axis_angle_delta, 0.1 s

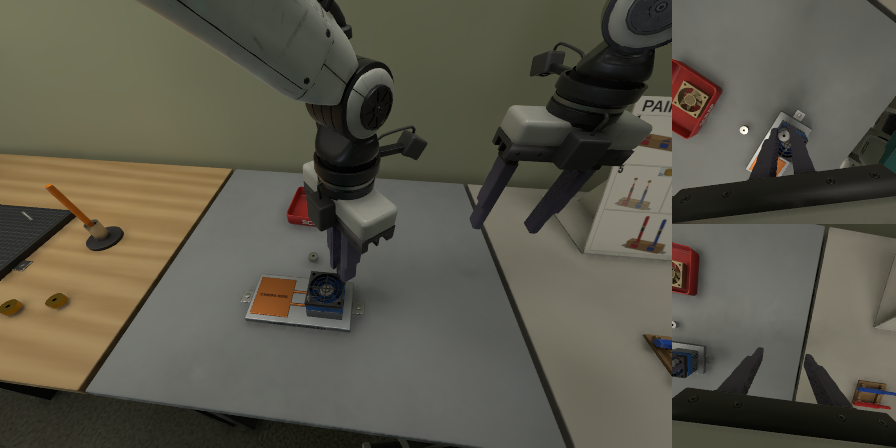R 409 -291 148, 0 0 -100, -18 -98 0, 74. L 383 -34 89, 0 0 -100, -87 -49 0, 19. Base. Head -4 46. Camera 150 -6 429, 69 -5 -72, -7 -100 0

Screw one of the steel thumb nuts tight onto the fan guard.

right position: 0.0 0.0 0.0
left position: 0.0 0.0 -0.7; gripper: 0.0
base: 0.0 0.0 0.0
